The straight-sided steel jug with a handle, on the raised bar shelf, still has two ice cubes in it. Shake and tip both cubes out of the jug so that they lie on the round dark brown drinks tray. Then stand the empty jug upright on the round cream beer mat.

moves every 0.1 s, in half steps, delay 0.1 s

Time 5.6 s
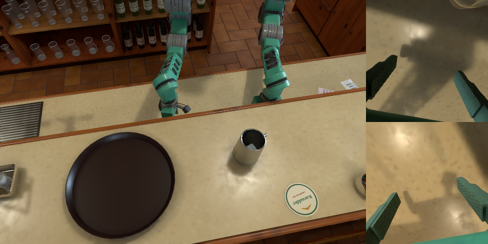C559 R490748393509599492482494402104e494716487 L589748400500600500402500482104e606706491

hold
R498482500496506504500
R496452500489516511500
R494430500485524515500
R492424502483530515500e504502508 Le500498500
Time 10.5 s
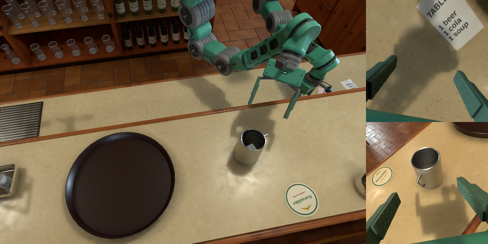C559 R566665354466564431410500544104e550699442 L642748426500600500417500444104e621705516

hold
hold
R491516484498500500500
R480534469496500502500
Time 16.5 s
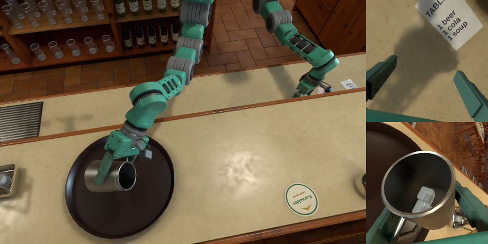C559 R445670299454563437460422451080e496682415 L642748426500600500417500444104e621705516

R409500475517480523500
R423504480515484521500
R441508485515482519500
R467506490528464537500
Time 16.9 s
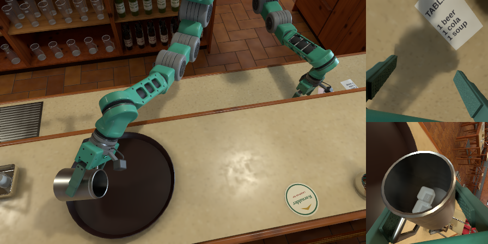C559 R428672294453563439480425438080e488673412 L642748426500600500417500444104e621705516

R490500495543444556500
R502500498551432566500
R502504500549434566500
R494532496522460549500
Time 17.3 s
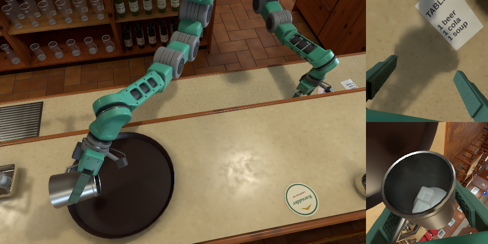C559 R427672294452562438541453421080e488672413 L642748426500600500417500444104e621705516

R496556496494486530500
R516552509481498521500
R535516518479500519500
R514494505481502515500
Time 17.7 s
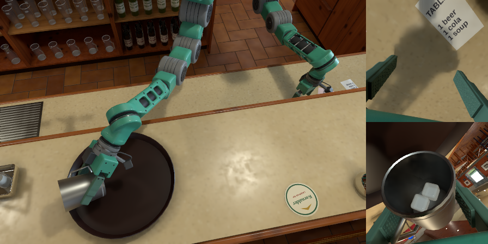C559 R430681295446547430554456428080e492692419 L642748426500600500417500444104e621705516

R486490491481502513500
R498486500483500513500
R529488515483500513500
R506486502483500515500
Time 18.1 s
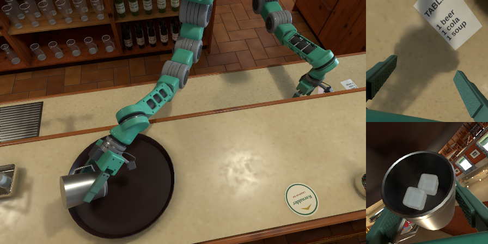C559 R431678296442532425558452434080e495700423 L642748426500600500417500444104e621705516

R467484484483500515500
R494474498485500513500
R545480522487500511500
R520496509
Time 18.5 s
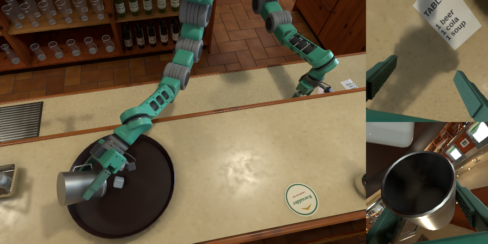C559 R432674297439518423562451439080e497706426 L642748426500600500417500444104e621705516

R455502478
R438488471
hold
hold
